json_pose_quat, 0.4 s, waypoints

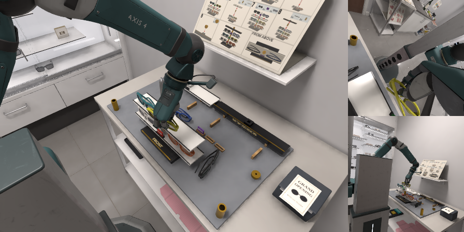R -12 -413 245, 26 -15 -96, -20 96 -20, 3, tips 15 36 124, 21 54 125, 4 54 126. Base. Camera -362 -162 712, 55 -44 -71, -65 -76 -3
{"arm": {"position": [-0.012, -0.413, 0.245], "rotation": [0.120, -0.114, 0.982, -0.089], "gripper": 0.003, "thumb": [0.015, 0.036, 0.124], "index": [0.021, 0.054, 0.125], "middle": [0.004, 0.054, 0.126]}, "base": [0.000, 0.000, 0.000]}

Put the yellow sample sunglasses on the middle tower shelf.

{"arm": {"position": [-0.027, -0.428, 0.233], "rotation": [0.125, -0.078, 0.988, -0.041], "gripper": 0.000, "thumb": [0.016, 0.045, 0.121], "index": [0.021, 0.049, 0.123], "middle": [0.004, 0.051, 0.123]}}
